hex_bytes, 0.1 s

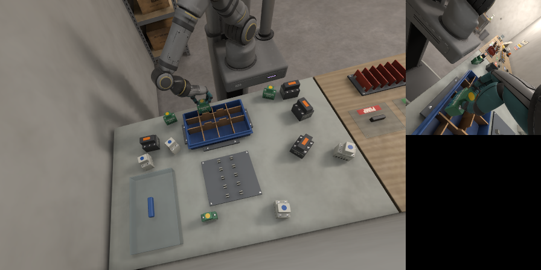R -112 648 503, 1 100 0, 98 -1 21, 23, tips 13 21 104, 17 56 105, 4 56 105. Base. Camera 773, -15 87 46, 99 17 0

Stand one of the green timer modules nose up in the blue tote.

8017FB888800800800E5E800800800800800800800800800800800800
